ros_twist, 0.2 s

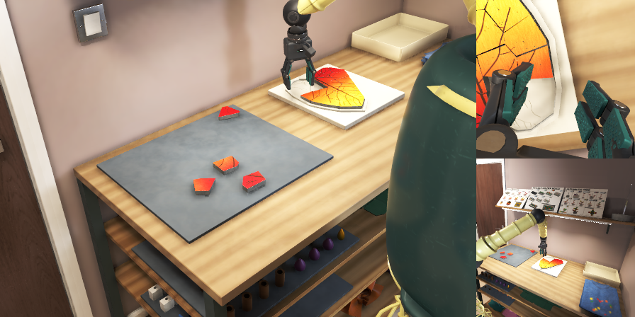R 794 -375 88, -3 -6 -100, 55 83 -6, 66. Base. Camera -217 861 855, 60 -57 -56, -70 -71 -3

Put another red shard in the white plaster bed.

twist: {linear: {x: -0.067, y: 0.268, z: 0.000}, angular: {x: 0.02, y: -0.02, z: 1.18}}
gripper: {position: 0.066}
cmd_vel: {linear: {x: 0.000, y: 0.000}, angular: {z: 0.00}}
